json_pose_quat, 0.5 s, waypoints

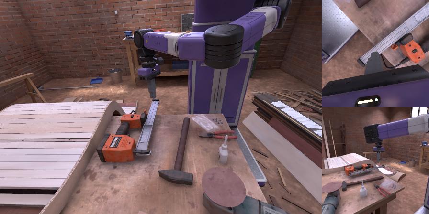R 389 -499 110, 9 5 -99, 87 -49 5, 0. Camera 1068 -401 465, -85 -8 -53, -5 100 -7
{"arm": {"position": [0.389, -0.499, 0.110], "rotation": [0.002, 0.863, 0.503, 0.051], "gripper": 0.000}}

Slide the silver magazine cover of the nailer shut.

{"arm": {"position": [0.304, -0.494, 0.100], "rotation": [0.000, 0.747, 0.665, 0.005]}}
